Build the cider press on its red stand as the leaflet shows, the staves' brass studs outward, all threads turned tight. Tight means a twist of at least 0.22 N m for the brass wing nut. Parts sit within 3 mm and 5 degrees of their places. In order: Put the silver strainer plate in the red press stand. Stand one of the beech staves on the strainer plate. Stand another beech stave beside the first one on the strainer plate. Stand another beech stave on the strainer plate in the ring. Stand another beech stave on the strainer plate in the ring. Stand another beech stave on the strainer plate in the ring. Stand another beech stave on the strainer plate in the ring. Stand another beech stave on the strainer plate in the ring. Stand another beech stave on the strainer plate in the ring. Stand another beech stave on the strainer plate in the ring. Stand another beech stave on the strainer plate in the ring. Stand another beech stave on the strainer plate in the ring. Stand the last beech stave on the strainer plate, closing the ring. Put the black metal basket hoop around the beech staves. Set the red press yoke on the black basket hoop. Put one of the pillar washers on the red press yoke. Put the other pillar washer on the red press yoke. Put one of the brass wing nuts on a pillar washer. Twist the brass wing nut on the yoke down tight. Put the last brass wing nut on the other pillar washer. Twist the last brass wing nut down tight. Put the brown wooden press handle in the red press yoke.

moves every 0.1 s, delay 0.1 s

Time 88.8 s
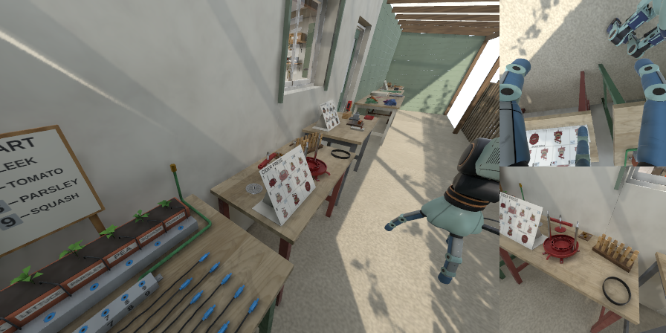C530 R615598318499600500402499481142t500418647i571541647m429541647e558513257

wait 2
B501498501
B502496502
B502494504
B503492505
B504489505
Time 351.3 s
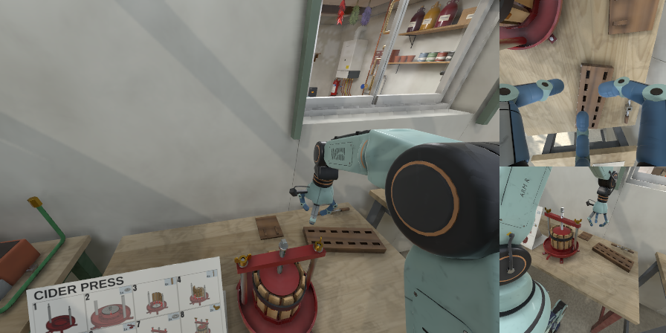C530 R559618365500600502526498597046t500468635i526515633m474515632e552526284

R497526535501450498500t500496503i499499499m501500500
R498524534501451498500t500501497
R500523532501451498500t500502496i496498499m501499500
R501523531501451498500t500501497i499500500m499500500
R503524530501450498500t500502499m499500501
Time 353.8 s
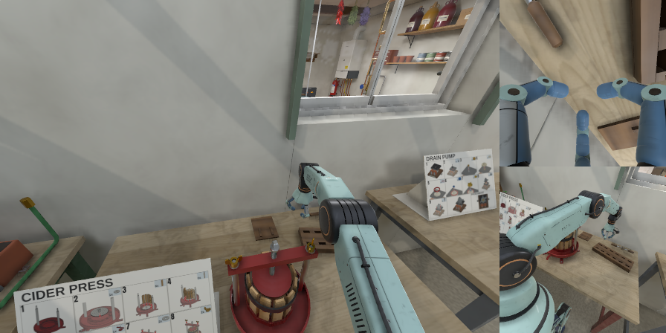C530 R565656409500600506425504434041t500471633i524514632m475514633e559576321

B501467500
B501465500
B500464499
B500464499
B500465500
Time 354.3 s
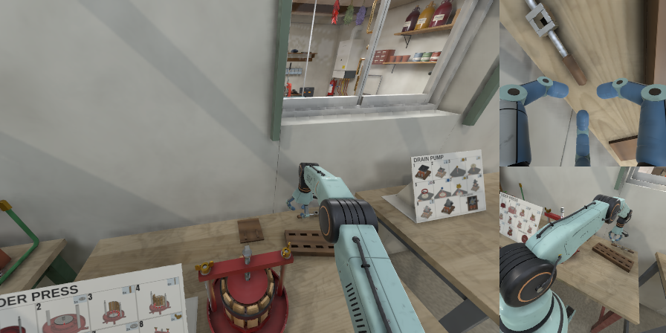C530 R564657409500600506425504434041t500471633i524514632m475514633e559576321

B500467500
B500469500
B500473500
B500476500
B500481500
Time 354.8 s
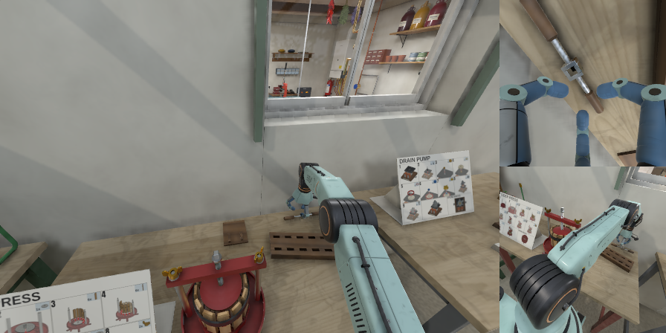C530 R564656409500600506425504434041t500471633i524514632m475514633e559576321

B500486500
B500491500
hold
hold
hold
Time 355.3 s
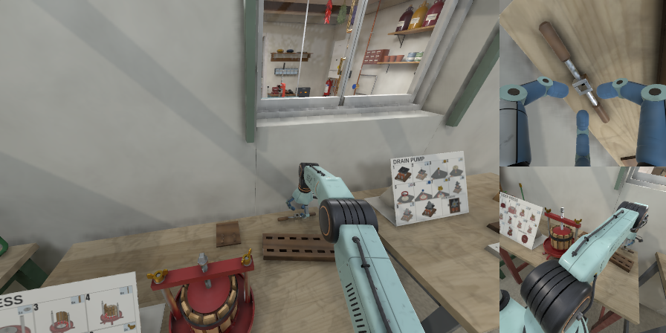C530 R564657409499600506425504434041t500471633i524514632m475514633e557576321

hold
hold
R499506501
R497514503
R497521504
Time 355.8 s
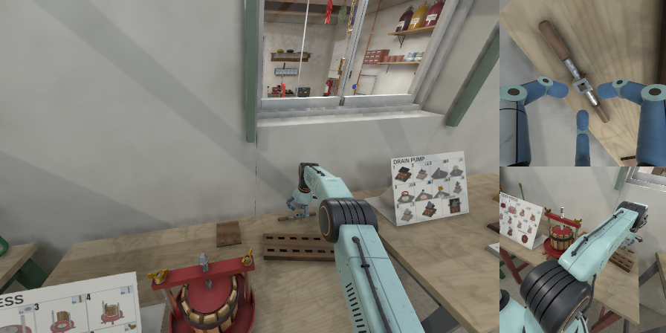C530 R564658409500600506425504434041t500471633i524514632m475514633e557579321

R498524503
R499521502
R499517501t500505500i496498501m505497500
R500509501
Rt500505500i496497500m505497500
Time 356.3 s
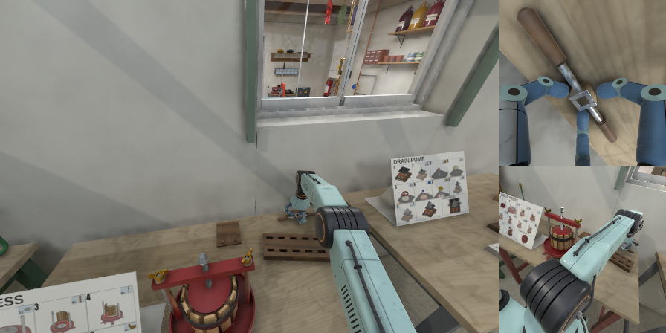C530 R563669411500600506425504434036t500474633i523513633m477513633e557585323

Rt500498500i495497500m505497500
R500500500m505497500
R500500500500500499500i496497500m500500499
Rt500503498i497498497m504498497
Rt500509496i491495493m510495493
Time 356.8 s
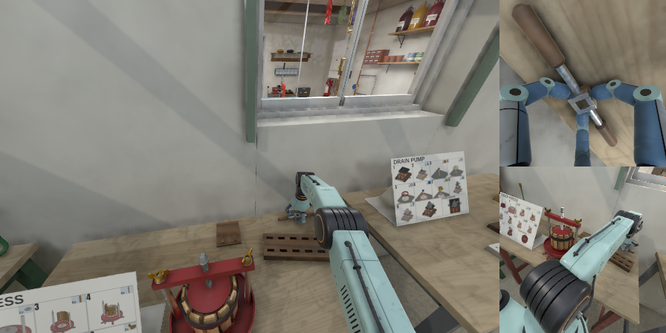C530 R563669411500600506425504434030t500473633i518510633m481510633e557585323

R500500500t500513494i486492489m516492489
Ri486492490m516491489
R500498500
R500492500t500511494
R499486499i486492490m516491488
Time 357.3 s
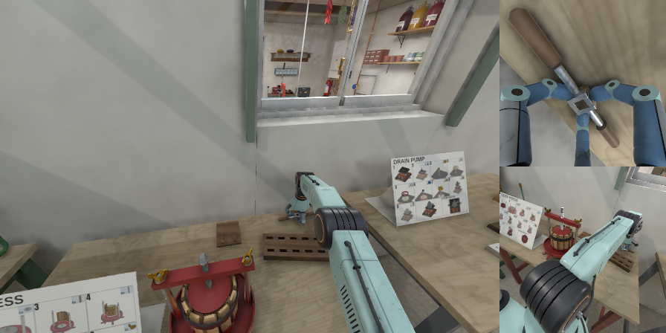C530 R563669411500600506425504434026t500476632i517510632m482510633e557585323

R494482493
R487479486
R478472478
R471466471
R467463465
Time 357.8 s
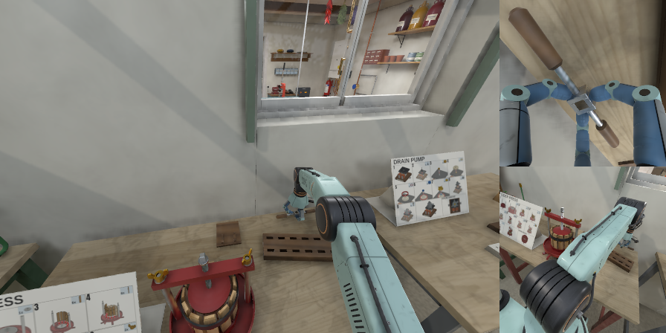C530 R556657404501600506425505434026t500476632i517510632m482510633e552564316

R465463462
R464465460
R464466459
R463466458
R463466458499499501500
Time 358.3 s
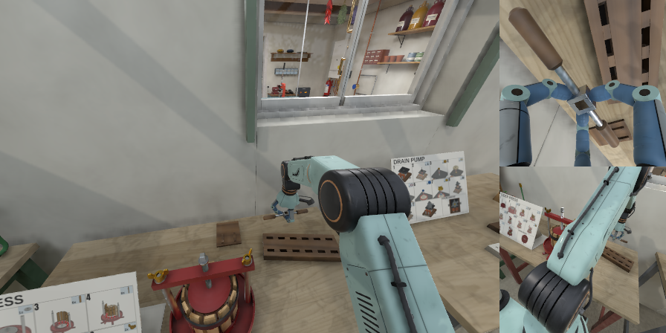C530 R537638383501600507425505434026t500476632i517510632m482510633e544538297

R463465459
R463463459
R464463460
R465463462
R464461462
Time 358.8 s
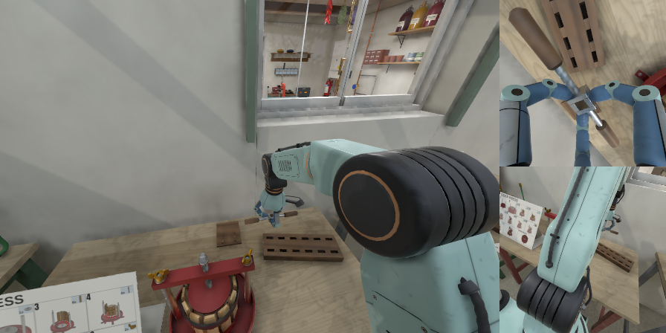C530 R518619361500600507426505433026t500476632i517510632m482510633e540523277

R464461461
R464463460i486493491m517491487
R463466459
R462469457
R461471455
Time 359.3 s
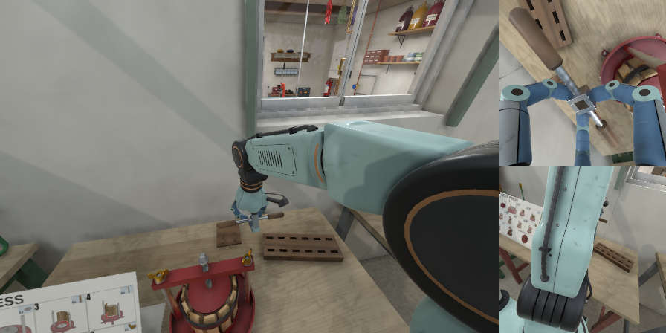C530 R499600339501600507426505433026t500476632i517510632m482510633e541515261

R462475454
R462477454499500501500
R464480457
R469484463
R476489472
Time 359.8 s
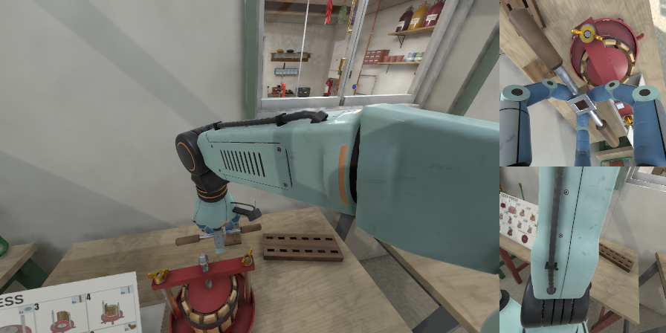C530 R479588315501600507426505433026t500477632i517510632m482510633e543513253

R484494482
R492497491
hold
hold
hold
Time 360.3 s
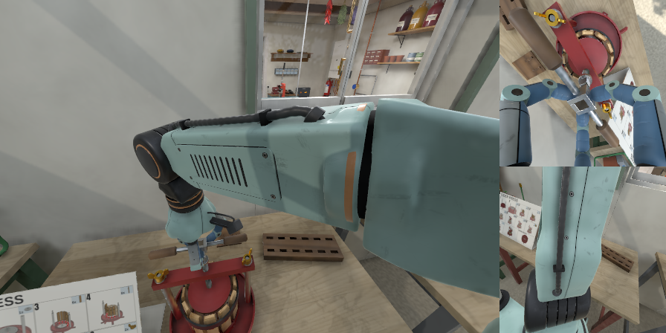C530 R474586309500600506426505433026t500477632i517510632m482510633e543513253

R499501500
R500503499500502500500
R500505499
R500505499501502499500
R500505499501502499500
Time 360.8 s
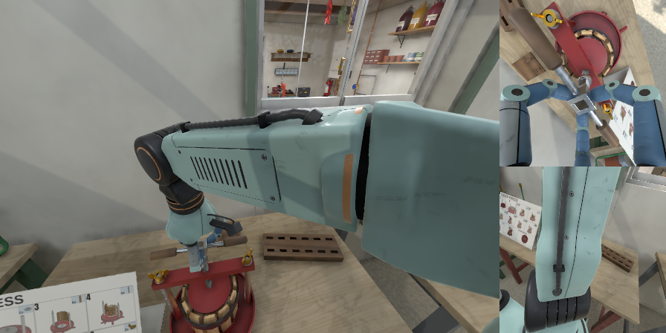C530 R474587308501600506424505435026t500477632i517510632m482510633e542513253

R500505499
R501505500500501500500
R500506500
R500506500
R500505500
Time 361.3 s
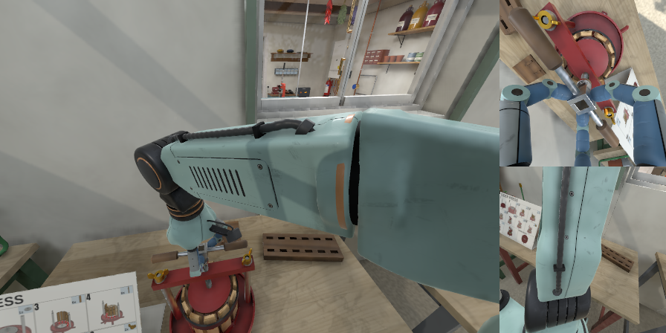C530 R474590308501600507423506437026t500477632i517510632m482510633e542513253

R500505500i486493492m518492487
R500506500
R500506499
R500505499
R500505499
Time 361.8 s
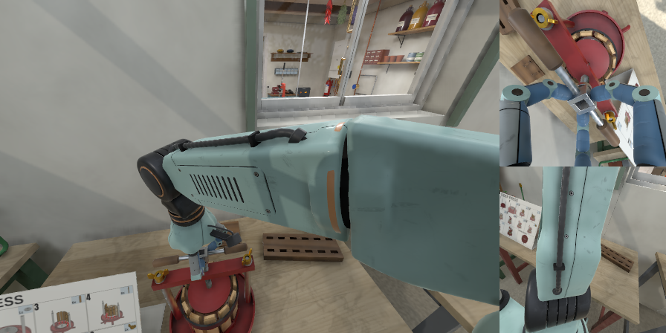C530 R474593308501600507423506436026t500477632i517510632m482511633e541513254

R501506499
R501505499
R500503499
hold
hold
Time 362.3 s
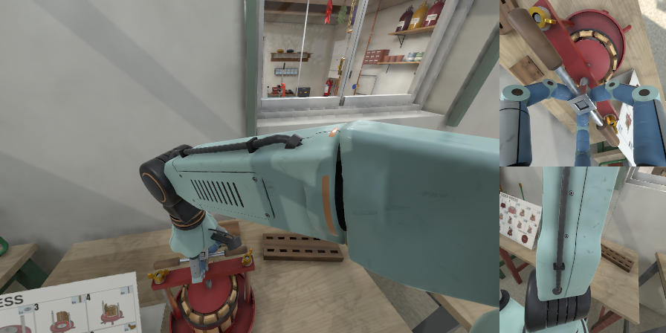C530 R474595308502600507423506436026t500477632i517510632m482510633e541513254

R500500500
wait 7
Rt500510495i487494493m517492488
Rt500504497i494497497m508496495
Rt500499500i501500500m499500500
Rt500497500i502501500m498501500
Rt500495500i504502500m496503500
Rt500492502i509505500m492505500
Rt500496500i507504500
Rt500499500m496502500
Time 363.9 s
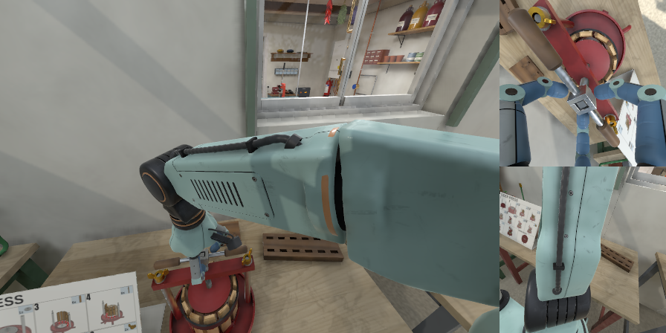C530 R474595308502600507423506436043t500469633i525514632m475515633e541513254

hold
R500496500
R500491500
R500485499
R500480499
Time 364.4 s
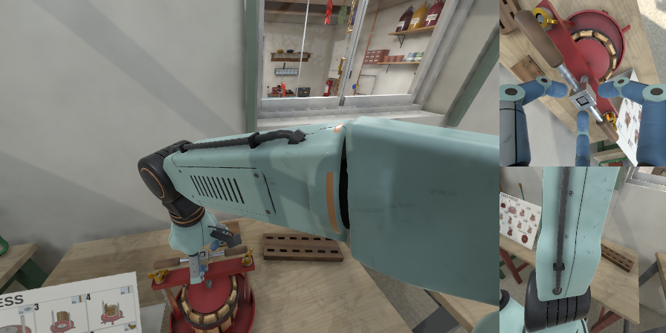C530 R474592308501600507423506437044t500470633i526515632m474515633e542513253

R503475497
R507472492
R513471487
R517474483
R516482483
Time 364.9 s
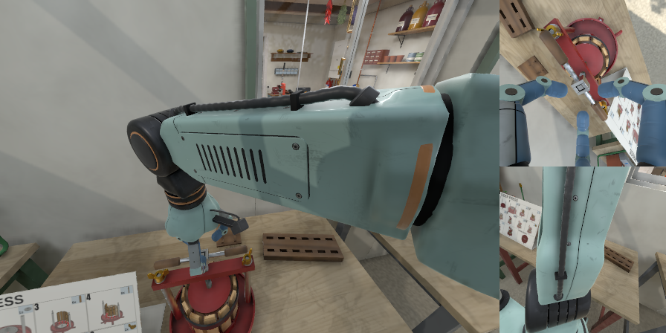C530 R479577303501600507423506436044t500470633i526515632m474515633e549511248

R513490487
R507496493
hold
hold
hold
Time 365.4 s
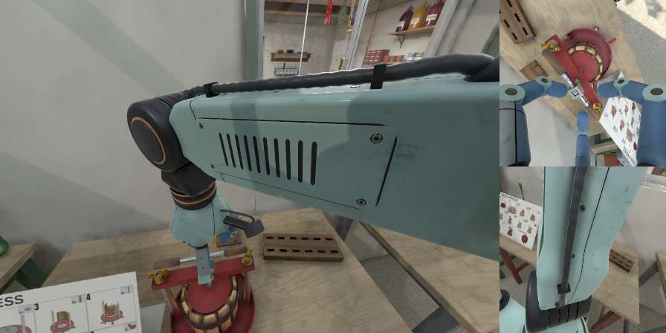C530 R482574299501600507423506436044t500470633i526515632m474515633e553511245

hold
hold
hold
hold
hold
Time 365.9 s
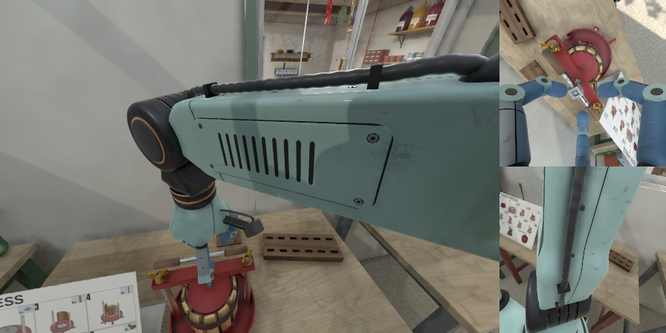C530 R482575299502600507423506436044t500470633i526515632m474515633e553511246

hold
hold
hold
hold
hold
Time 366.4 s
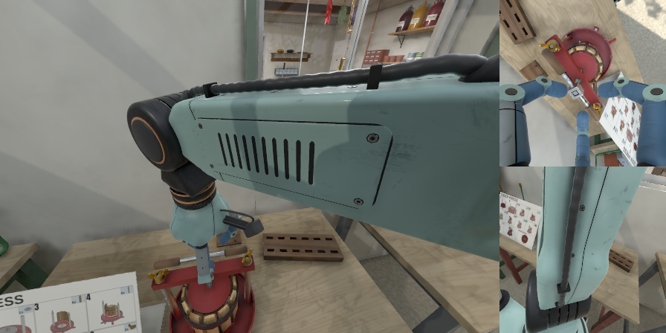C530 R482575299502600507423506436044t500470633i526515632m474515633e553511246

done
